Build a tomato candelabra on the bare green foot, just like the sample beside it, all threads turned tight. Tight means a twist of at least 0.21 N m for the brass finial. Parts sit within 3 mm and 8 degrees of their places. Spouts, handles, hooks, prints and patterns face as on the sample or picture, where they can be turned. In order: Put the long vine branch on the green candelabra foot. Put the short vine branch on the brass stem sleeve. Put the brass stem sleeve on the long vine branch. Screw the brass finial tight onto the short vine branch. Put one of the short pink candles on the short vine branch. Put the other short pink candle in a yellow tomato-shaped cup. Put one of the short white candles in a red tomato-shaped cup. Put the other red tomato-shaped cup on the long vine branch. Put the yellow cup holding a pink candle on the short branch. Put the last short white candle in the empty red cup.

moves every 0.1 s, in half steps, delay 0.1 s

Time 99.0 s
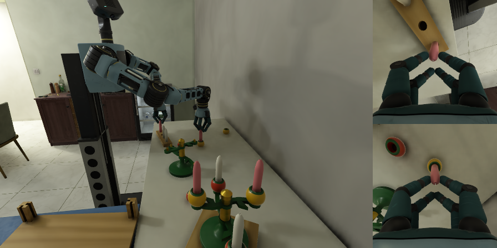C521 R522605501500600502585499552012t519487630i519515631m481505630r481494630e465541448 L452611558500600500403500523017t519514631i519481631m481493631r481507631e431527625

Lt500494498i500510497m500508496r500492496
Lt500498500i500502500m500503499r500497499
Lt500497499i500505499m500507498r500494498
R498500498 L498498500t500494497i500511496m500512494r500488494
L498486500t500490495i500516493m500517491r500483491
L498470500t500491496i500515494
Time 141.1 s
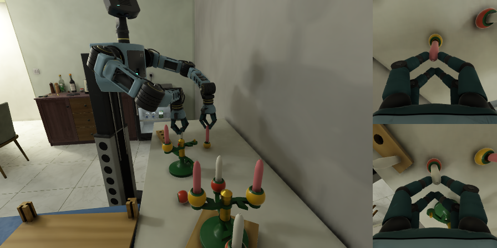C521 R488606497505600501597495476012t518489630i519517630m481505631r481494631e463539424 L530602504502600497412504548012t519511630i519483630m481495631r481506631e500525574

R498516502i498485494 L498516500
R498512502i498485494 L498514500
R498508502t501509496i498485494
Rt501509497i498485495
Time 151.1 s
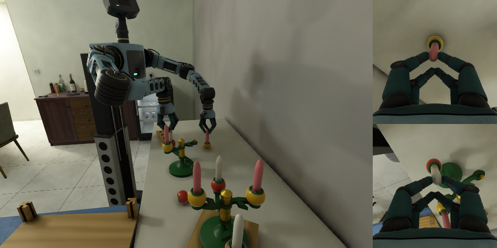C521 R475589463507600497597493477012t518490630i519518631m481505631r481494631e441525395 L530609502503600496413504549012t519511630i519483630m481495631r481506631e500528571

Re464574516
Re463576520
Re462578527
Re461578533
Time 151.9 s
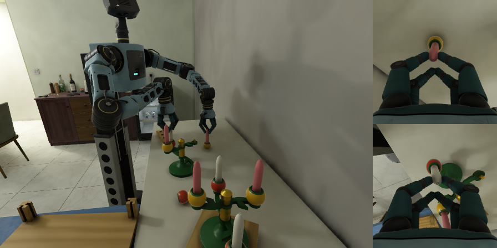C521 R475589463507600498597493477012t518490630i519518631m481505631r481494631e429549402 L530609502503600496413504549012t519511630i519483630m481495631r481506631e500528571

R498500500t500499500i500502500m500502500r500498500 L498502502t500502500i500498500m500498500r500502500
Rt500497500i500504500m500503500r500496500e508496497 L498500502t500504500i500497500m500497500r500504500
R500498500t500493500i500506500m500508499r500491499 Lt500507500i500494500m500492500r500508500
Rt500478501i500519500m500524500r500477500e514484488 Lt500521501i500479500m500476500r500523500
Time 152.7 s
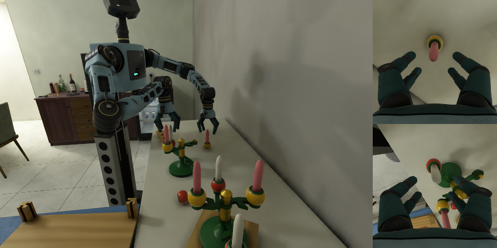C521 R475587463507600497597493477073t518457631i519546631m481540632r481460632e429550404 L530608502502600498412503548071t519542631i519455631m481461632r481539632e500528570

R521416482513518496500 L498468500503464504500
R547428464519526495500i500499500 L498464500502444500500i500501500
R572456448525530494500 L496468501500428500500
R592490432527534492500 L496474499500416500500
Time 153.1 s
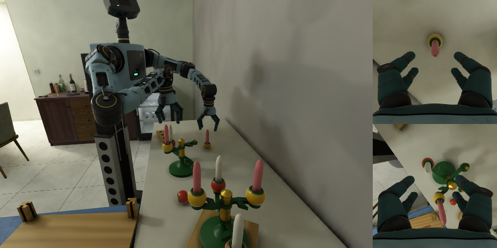C521 R480574459509599504594493466076t519454631i519546631m481546631r481455631e432544400 L530603502500600500404500527072t519543631i519455631m481456631r481543631e500526569

R603512422527534490500 L497484496500408500500
R602528418524534488500 L497492496500402500500
R594534418524536486500 L495496497500398500500
R577538416523538482500 L495498495500394500500
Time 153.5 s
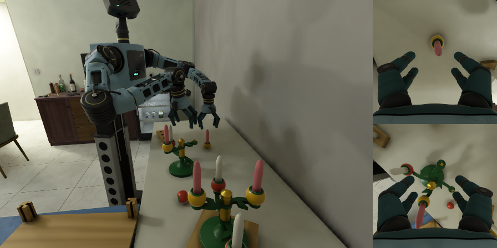C521 R498576446516597518585496447076t519454631i519546631m481546631r481454631e427541396 L530600501500600500404500472072t519543631i519456631m481456631r481544631e500525570

R557538414523538480500 L493498495502390502500
R534538411523538478500 L493500495505386505500
R513536407521538478500 L495500493508384509500
R494536400520538476500 L497500492507384515500
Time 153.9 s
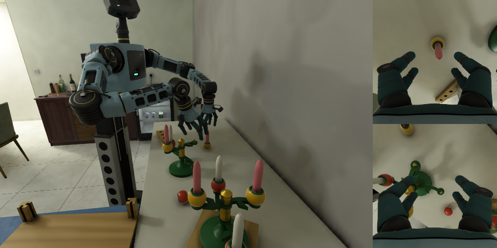C521 R508582432531591526570497429076t519454631i519546631m481546631r481454631e420540394 L529600500498600501441500419072t519543631i519456631m481456631r481544631e500527568

R475538397518538477500 L497502494506384523500
R456538392518538475500 L498506498503384530500
R444540392516536475500 L498512500499386533500
R443544400514534475500e431424487 L499520504493390534500
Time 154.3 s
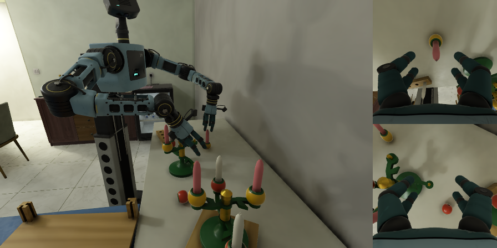C521 R504589413549583528552498414076t519454631i519546631m481546631r481454631e404531389 L529601499483599498507499400072t519543631i519456631m481456631r481544631e499529564

R444554408512534476500 L499528506487396533500
R448574415510536476500 L499536508481398532500
R451592421510536474500e429600560 L499542506476400528500
R460602444508532476500e451614569 L497544507473402523500
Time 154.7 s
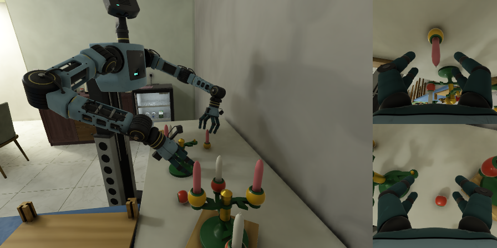C521 R496598397566572522533499406076t519454631i519546631m481546631r481454631e392525389 L528606499472593476565500424072t519543631i519456631m481456631r481544631e497535568

R475600470505526481500e473610569 L497546507474406516500
R487578492502516489500e492578552 L497544507475414510500
R494550503501510494500e502550534 L497542507479422508500
R497524507e503522516 L495534505484440503500
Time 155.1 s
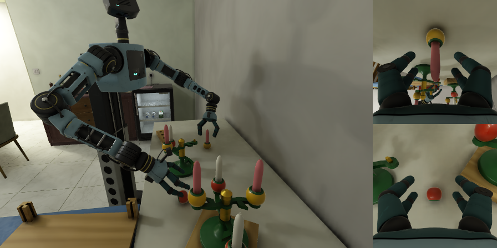C521 R492614390576564515519500402076t519454631i519546631m481546631r481454631e385543401 L528614499484585450595500470072t519543631i519456631m481456631r481544631e491543581

R499512504 L494528503490458502500
L496520501496478499500
L498512500
hold
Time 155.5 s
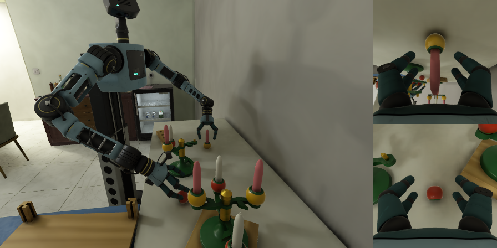C521 R492616390576563514518500402076t519454631i519546631m481546631r481454631e385546403 L528618499496582443600500494072t519543631i519456631m481456631r481544631e486547587

R498498502 L498502502500500500500
hold
hold
hold
R498512502500498500500t500505500i500496500m500495500r500505500 L498510502t500495500i500505500m500504500r500496500
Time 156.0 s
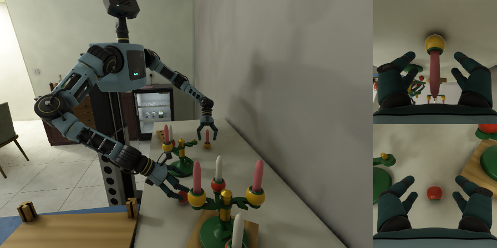C521 R492616390576563514518500402076t519454631i519546631m481546631r481454631e385545403 L528619499496582443600500494072t519543631i519456631m481456631r481544631e486547587

R498528502500494500500 L497522505
R499546504t500505500i500496500m500495500 L497538505t500495500i500505500m500504500r500495500
R499556504t500505500i500496500m500495500r500505500 L499544504t500495500i500505500m500505500r500495500
R499554504t500505500i500496500m500495500r500505500 L499544504t500495500i500505500r500495500
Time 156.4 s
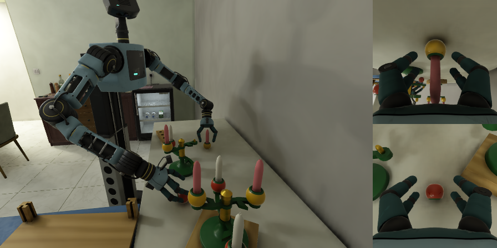C521 R492621390576563516521500402067t519459631i519542631m481541631r481459631e387549405 L528623499496582443600500494062t519538631i519460631m481460631r481540631e486548586

R498544502t500505500i500496500m500495500r500505500 L498536502t500495500i500505500m500505500r500495500
R498530502t500505500i500495500m500495500r500505500 L498524502t500495500i500505500m500505500r500495500
R496516503t500505500i500495500m500495500r500505500 Lt500495500i500505500m500505500r500495500
Rt500505500i500495500m500495500r500505500 L498504502t500495500i500505500m500505500r500495500
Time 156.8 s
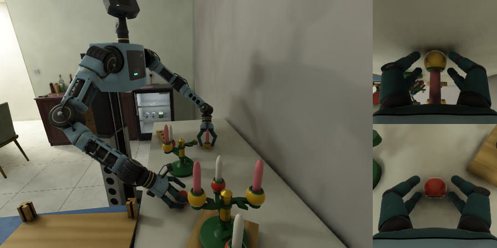C521 R492629390576563516521500402056t519466631i519538631m481536631r481464631e390555410 L528629499496582443600500494050t519532631i519466631m481465631r481534631e484551583

R498500502t500505500i500495500m500495500r500505500 Lt500495500i500505500m500505500r500495500
Rt500505500i500495500m500495500r500505500 Lt500495500i500505500m500505500r500495500
Rt500505500i500495500m500495500r500505500 Lt500495500i500505500m500506500r500495500
Rt500505500i500495500m500495500r500505500 Lt500495500i500505500m500506500r500494500
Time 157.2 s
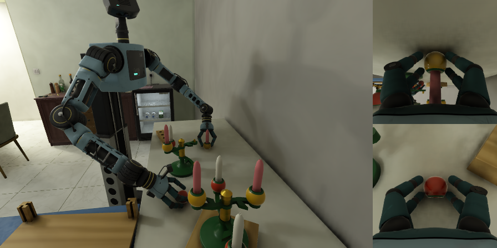C521 R492629391576563516521500402044t519472631i519532631m481530631r481469631e390556410 L528630499496582443600500494039t519526631i519471631m481471631r481529631e484551582

Rt500505500i500495500m500495500r500506500 Lt500495500i500505500m500506500r500494500
Rt500505500i500494500m500495500r500506500 Lt500495500i500505500m500506500r500494500
Rt500505500i500494500m500495500r500506500 Lt499500500i500505500m500501500r500494500
Rt499500500i500494500m500499500r500506500 Lt500499499i500502499m500503499r500498499
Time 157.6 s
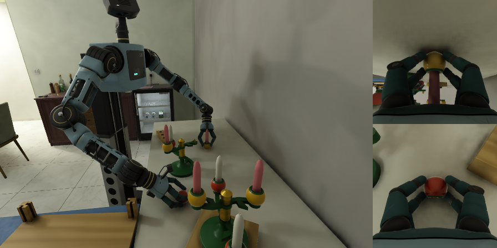C521 R492629391576563516521500402033t519477631i519526631m481526631r481475631e390556410 L528630499496582443600500494030t519522631i519476631m481475632r481523632e484551582

Rt500499500i500499500r500506500 Lt500494498i500508497m500510497r500492497
Rt500502499i500498499m500498499r500502499 Lt500489497i500514496m500516495r500486495
R498498500t500507499i500492498m500491498r500507498 Lt500488497i500517495m500519494r500483494
R498488500t500511497i500485495m500484495r500513495 L498486502
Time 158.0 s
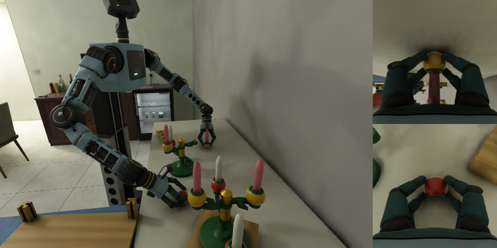C521 R492629391576563516521500402032t519477631i519525632m481525631r481477632e390555410 L528630499496582443600500494027t519520631i519478631m481477631r481521631e484551582

R498478500t500512496i500481494m500481494r500517494 L498474502
R498466502493492497500t500508497i500487496m500487496r500511496 L498458502500502498500
R498460502485482496500r500511497 L498450498
R498454502470466491500i500487496m500486496r500512496 L495440493500504500500
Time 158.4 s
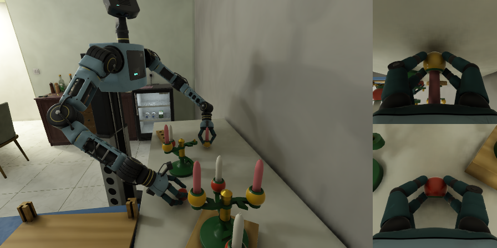C521 R492626390576563516523498403028t519479631i519524631m481524631r481479631e389554409 L528625499496582443600500493026t519520631i519478631m481477631r481521631e485550584

R500450502455452487500t500509498i500485496m500485496r500514496 L490434486498506500500
R501448506444440483500t499510497i500483495m500483495r500515495 L486428474498510500500
R504446512438432480500t499511497m500482495r500516495 L480424463500512500500
R507444519431426477500e498484486 L476422451500514500500
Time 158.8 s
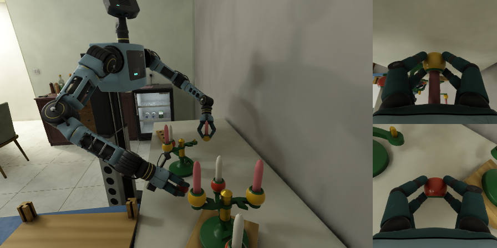C521 R492618391575562521548471417028t519479631i519523631m481524631r481479631e387551407 L527614496495582443599500490026t519520631i519478631m481477631r481521631e487546587

R511446529429420473500e502484486 L471422444500514500500
R514448536424416470500 L469424436498516500500
R517452542422414468500 L467428433500518500500
R520456547419412465500 L464432429500518500500
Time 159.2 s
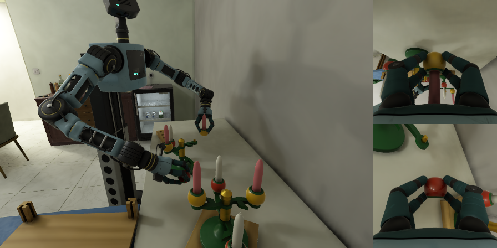C521 R494609396572562530569435467028t519479631i519523631m481524631r481479631e387548404 L522601486490582444598499481026t519520631i519478631m481477631r481521631e490542584

R521462551419410463500 L464438427500518500500
R521470555419408461500 L464448427498516500500
R521478555421408460500 L464460429498516500500
R524486557422410460500 L465472433500516500500
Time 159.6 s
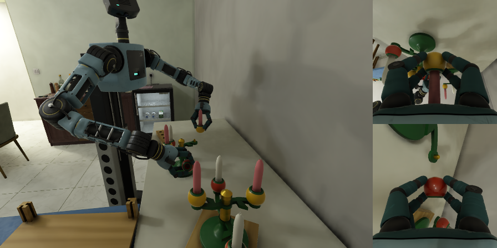C521 R498603404568563537551423537028t519479631i519523631m481524631r481479631e388548403 L516591473484582445596500471026t519520631i519478631m481477631r481521631e494539575

R521492555424412460500 L465484437500516500500
R521496553426414457500 L470494442500514500500
R518498550430416459500 L473502450498510500500
R518502546435420460500 L477508461498506500500
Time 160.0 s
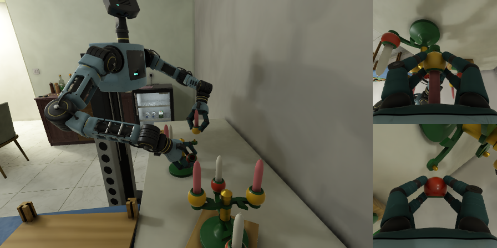C521 R502602414562566543501445583028t519479631i519523631m481524631r481479631e393549402 L510589462478582447593500462026t519520631i519478631m481477631r481521631e495538564

R515506540439424461500 L481512471498504500500
R511510533445430464500 L489514484
R508512525452436467500 L495512493
R505510515464450476500 L496508499
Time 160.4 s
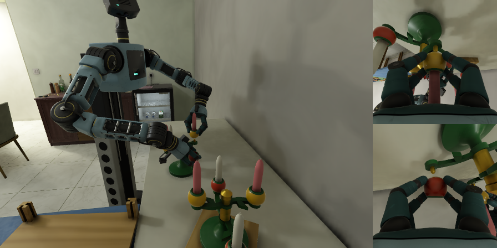C521 R505604420557568546453482586028t519479631i519523631m481524631r481479631e398550402 L508591456477582447592500460026t519520631i519478631m481477631r481521631e494539557

R501508508473466482500
R499504504484482490500
R496502503
hold
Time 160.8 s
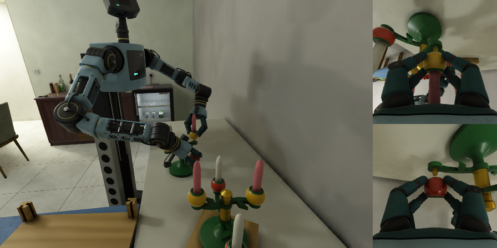C521 R506605421555569546436500577028t519479631i519523631m481524631r481479631e400551402 L508592456477582447592500460026t519520631i519478631m481477631r481521631e493539557

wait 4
L499498504
hold
hold
hold
R498500500498500498500 L500498500502500498500
L502500500504500497500
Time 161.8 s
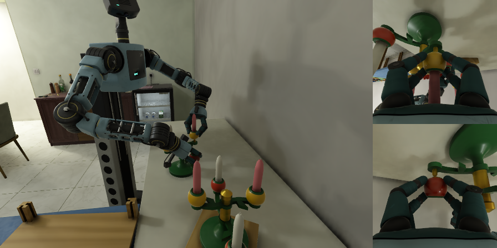C521 R505605421555569546436500577028t519479631i519523631m481524631r481479631e400551402 L508592456477582447592500460026t519520631i519478631m481477631r481521631e493539557

R498504500497500496500 L502502500
R498508500 L500506500
R498512502 L498508502
R496512503500500500500 L496510503
